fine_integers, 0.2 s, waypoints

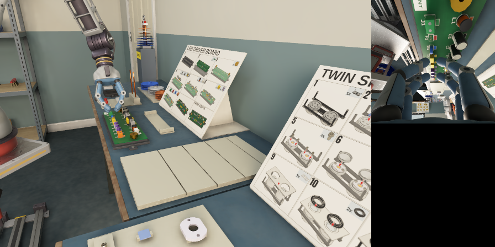R 647 -157 71, -36 -35 -87, 69 -72 0, 13, tips 18 -14 146, 18 15 147, -18 14 146, -18 -14 147. Base. Camera -45 -692 339, 87 32 -37, 35 -94 0
64746,-15722,7091,26503,10688,-7061,1306,1837,-1412,14632,1842,1494,14679,-1842,1442,14616,-1842,-1404,14658,0,0,0

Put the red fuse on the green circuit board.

64221,-19078,8687,26516,10486,-6851,426,1837,-1082,14633,1842,963,14592,-1842,1064,14613,-1842,-942,14654,0,-2,-2
